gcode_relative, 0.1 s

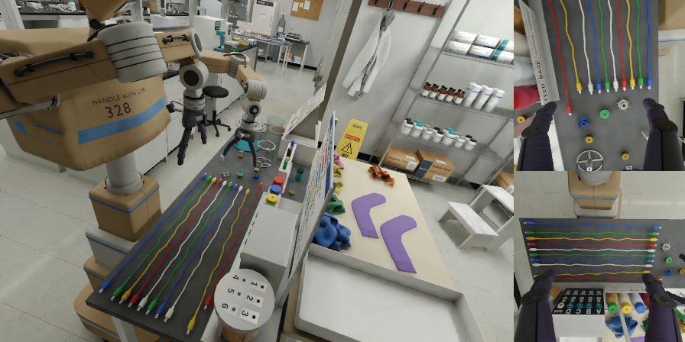R 283 30 331, 0 0 -100, 0 100 0, 126, tips 0 -74 146, 0 74 147. L 360 303 171, -4 -13 -99, -100 4 3, 126, tips 0 75 146, 0 -74 147. Base. Camera 625 -572 752, -16 81 -57, 94 30 16

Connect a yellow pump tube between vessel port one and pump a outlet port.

T1 G91 G1 X-0.3 Y0.3 Z0.1
T2 G91 G1 X3.4 Y2.5 Z-0.6 A1.8 B-0.3 C1.3 S126.1
